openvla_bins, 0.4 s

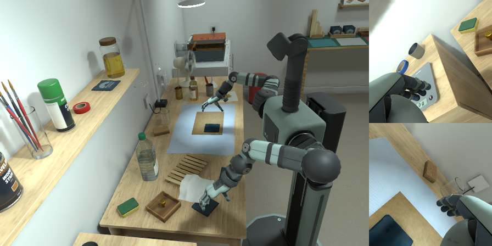R 187 -78 1794, 10 84 53, -98 -2 21, 81, tips 13 -25 95, 18 104 95, 3 104 96, -10 105 93. L 116 296 1015, 11 83 54, 98 -17 7, 81, tips 13 10 103, 18 -89 104, 3 -89 105, -11 -90 102. Base. Camera 1858, -10 -83 -54

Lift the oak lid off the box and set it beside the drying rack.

128 133 131 128 128 128 255 128 128 128 128 128 128 128 128 128 128 128 128 128 132 131 128 128 128 255 128 128 128 128 128 128 128 128 128 128 128 128 128 128 128
